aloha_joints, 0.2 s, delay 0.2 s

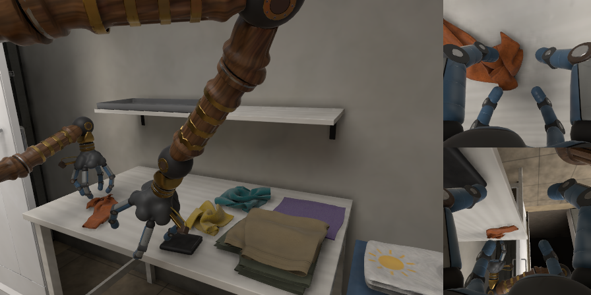R joints 56 99 -144 127 61 -8 -47, 465 -187 110, 10 56 -82, -59 70 40, 130, tips 0 -75 179, 75 0 179, 0 75 179, -75 0 179. L joints 29 27 -30 86 20 -111 -55, 697 301 58, -2 -9 -100, -50 87 -7, 86, tips 0 53 179, 52 0 179, 0 -53 179, -52 0 179. Torso joints 433. Base. Camera -96 -758 545, 85 46 -25, 47 -88 -3
[0.509, 0.478, -0.527, 1.505, 0.346, -1.929, -0.966, 0.44, 0.000, 0.053, 0.179, 0.052, 0.000, 0.179, 0.000, -0.053, 0.179, -0.052, 0.000, 0.179, 0.982, 1.734, -2.505, 2.213, 1.058, -0.141, -0.815, 0.66, 0.000, -0.075, 0.179, 0.075, 0.000, 0.179, 0.000, 0.075, 0.179, -0.075, 0.000, 0.179, 0.433, 0.000, 0.000, 0.000]

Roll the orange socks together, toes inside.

[0.508, 0.470, -0.530, 1.483, 0.339, -1.902, -0.973, 0.44, 0.000, 0.053, 0.179, 0.053, 0.000, 0.179, 0.000, -0.053, 0.179, -0.053, 0.000, 0.179, 0.982, 1.734, -2.505, 2.213, 1.058, -0.141, -0.815, 0.66, 0.000, -0.074, 0.179, 0.075, 0.000, 0.179, 0.000, 0.075, 0.179, -0.075, 0.000, 0.179, 0.433, 0.000, 0.000, 0.000]
